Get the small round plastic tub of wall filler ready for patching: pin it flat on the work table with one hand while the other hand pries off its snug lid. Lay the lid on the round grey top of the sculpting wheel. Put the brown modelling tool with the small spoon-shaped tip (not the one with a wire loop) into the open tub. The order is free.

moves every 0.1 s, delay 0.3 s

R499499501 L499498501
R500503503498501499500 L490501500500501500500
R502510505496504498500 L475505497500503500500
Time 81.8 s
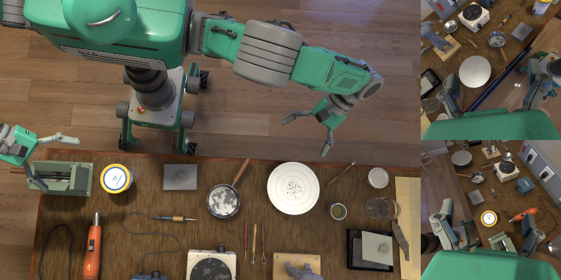C581 R412699263568563464443515419116e321638342 L565723283450568446424496565116e526634307

R503519507493506496500 L459508494500505499500
R504526508491508495500 L449510493500507499500e466500492
R504531509490510495500 L445512493500507499500e463502491
R506532510490510495500e511503481 L444513492500507499500e462503492
R507532508489510494500e512509471 L446512489499507500500e462504494
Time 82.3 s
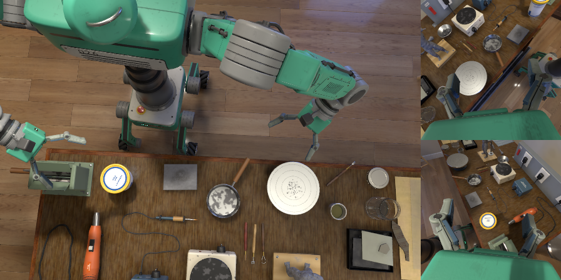C581 R414706264568558455439511422116e321638342 L554726281448568448428497569116e520633306

R508532503489511494500e517514461 L448511484499508500500e462507493
R510532497489511494500e525520452 L449511479500508499500
R513533492489510494500e530528445 L450511476500508499500
R513536494488510494500 L449512476500507500500e465509499
R513539500488511494500 L448512479500507500500e479500508
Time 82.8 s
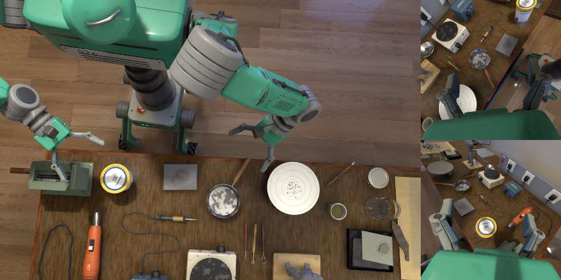C581 R418723267562541434426504433116e327641330 L525733275442569455437498578116e500635303

R510539509489511494500 L448511484499507500500e494491516
R506538516489510495497 L447511488499506500500e503488517
R498537521490509495500 L445512492499506500500e501492513
R491536523492507496491 L443512496499506500500e503494509
R485536520494505497500 L443511501499506500500e502496506
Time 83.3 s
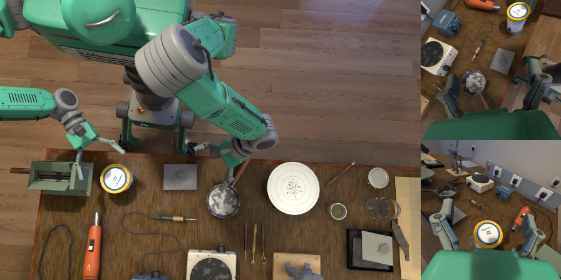C581 R424744267552521417415501447116e346661302 L498741264438570464448499586116e485636305

R483537516496503498486e504553485 L443511505499507500500e506497502
R483537510498502499500e493550490 L444511508500507499500e503500498
R484537504e481549495 L444512509500507500500e501502494
R487532502e481540499 L444512505499507500500e501506489
R491525501e483530501 L444512498499507500500e501511484
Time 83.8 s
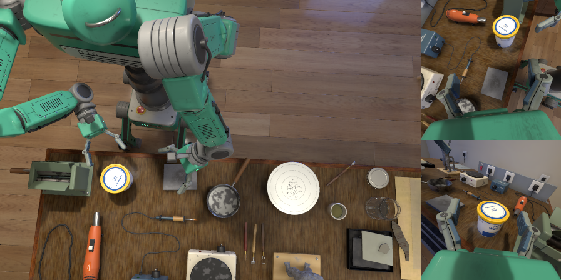C581 R418766277544509411410500456102e356696286 L466749264435570472460499592116e486633310

R495514501e488518502 L450509493500507500500e503512480
R498505501500500500497 L458508492500506500500e498512482
R500500501500500500497 L472504494e494510488
L487500498
hold
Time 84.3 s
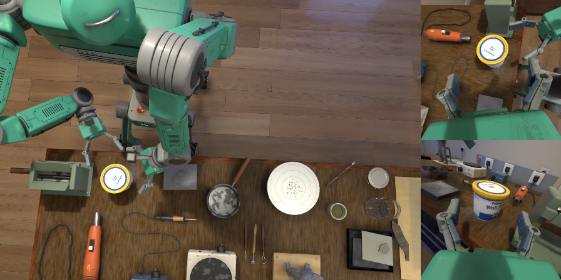C581 R413777277544509410410500456102e349710286 L441756264433571480470499596116e485637304

R501498501
hold
hold
hold
L500499501
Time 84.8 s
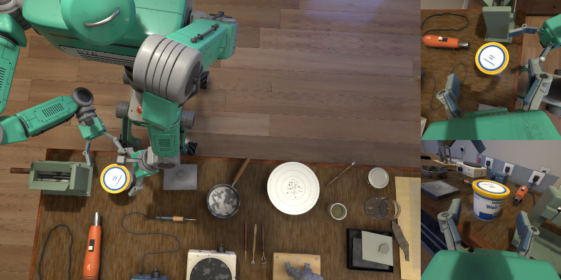C581 R414777277544509410410500456099e349710286 L436757263432571480472500596116e483639302

hold
R500498501
R500497502
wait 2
R501499500 L499500500
R503500497 L494507499
R504502493 L487515497500501500500e495516483
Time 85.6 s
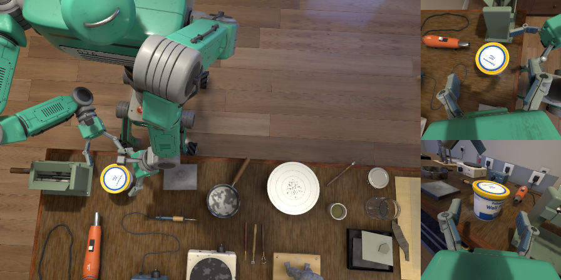C581 R414777277544509410410500456099e349710286 L436757263432571480472500596116e483639302

R506503490 L481522496e495522477
R507503487 L479524495e496524475
R508504487 L481523496499500500500e496524477
R508504486 L484519496e494521482
R509505487 L487514497e494517487
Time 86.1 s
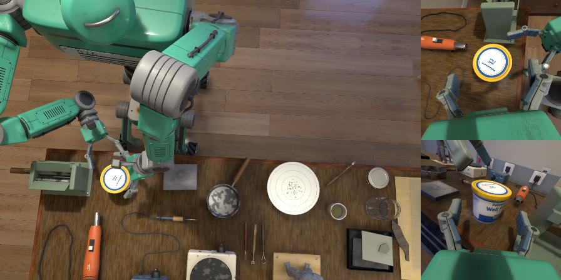C581 R416778274544509410410500456099e349710286 L430764261432571481473500596116e481644297

R508504486 L490510499500500500460e496513490
R508504487 L494505500500500500460e499508493
R508503488 L498500501500500500460
R507502490 L500498501500500500460
R505501492 L501499502500500500460
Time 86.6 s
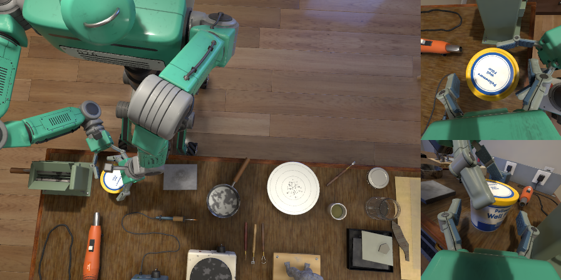C581 R420781265544508410410500456099e352711286 L422773259432571481473500596114e478654288

R504500493 L501499501500500500490
R503500493 L501499501500500500490
R503500494 L501499501500500500490
R503499495
hold
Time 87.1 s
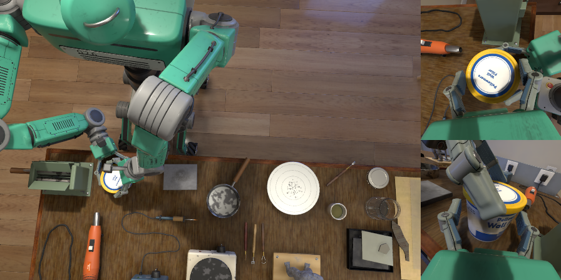C581 R423783260544509410410500456099e353711286 L422773259432571481473500596096e478654288

hold
R501499501
R501499501500500500460
R501498501500500500460
R500498501500500500460
R500498500500500500460
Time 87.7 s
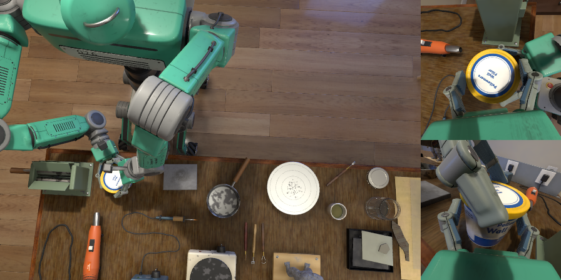C581 R424783259544509410410500456099e353711286 L422773259432571481473500596096e478654288

R500499500500500500490
R500499500500500500490
R500499501500500500490
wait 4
R500503501
R500506501
R500507501 L501497501501500501500
L501495501
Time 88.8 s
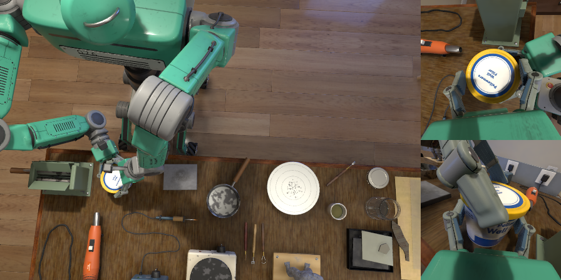C581 R424783259544508410410500456086e353711286 L422773259432571481473500596096e478654288

L500492501502500501500
L500493501503500501500
L500491500503500501500
L500490500
L502487500
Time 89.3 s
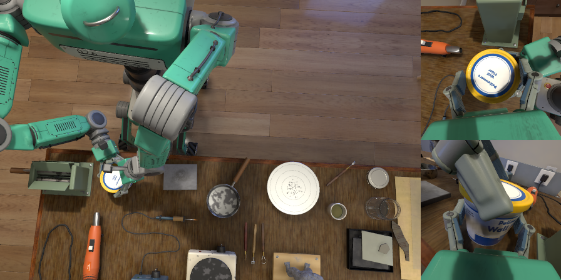C581 R423784259543508410410500457085e353712286 L422771259431571482473497596096e482653287

L503485500499500500500
L506484500497500499500
L507487500496500499500
L505492500
hold
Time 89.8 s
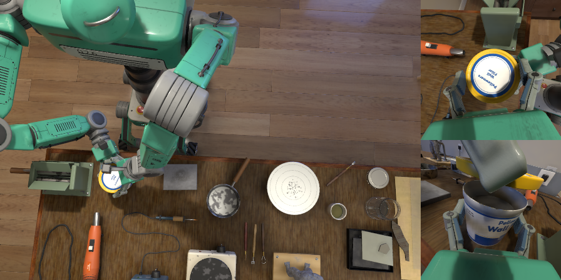C581 R423784259543508410410500457085e353712286 L423766259431570483473497596096e486650289

hold
L500499500
hold
hold
L500498501
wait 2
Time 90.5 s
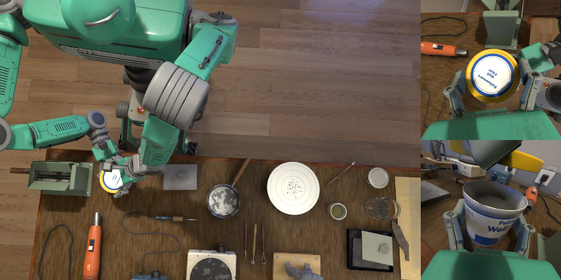C581 R423784259543508410410500457085e353712286 L425763259432570481473500596096e486647291

hold
R501500500 L512496499500499499500
R501497500501499501515 L524493498500497499500
R501496500 L538491497500495500500
L548491495500493500500
L553494492500490500500
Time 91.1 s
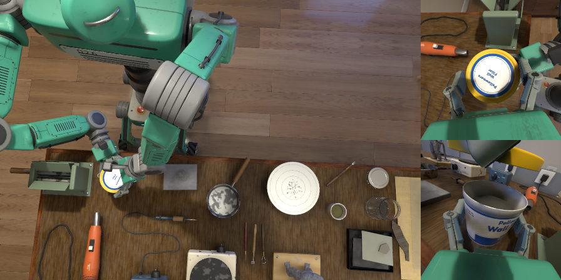C581 R423784259543509410410500456085e353712286 L428762258433571480471500596096e489645293

L554497488500489500500
L554500487500488500500
L555500488500488499500
L555500491500488499500
R499498503 L555499493500487499500
